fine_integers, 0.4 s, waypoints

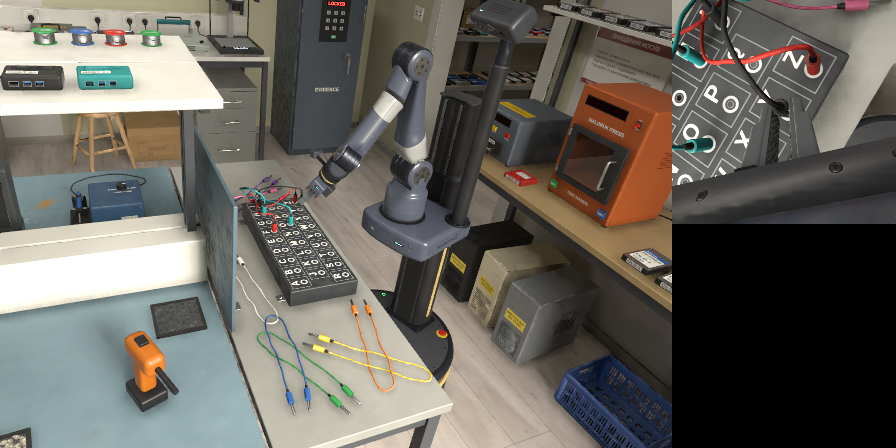R 364 -188 94, 23 -53 -82, -92 -39 -1, 13. Base. Camera 1418 873 924, -65 -56 -52, -70 70 12
36369,-18785,9369,22655,-14992,7272,1253,0,0,0

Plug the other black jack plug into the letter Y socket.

36372,-18756,8637,22666,-14988,7276,0,0,0,0
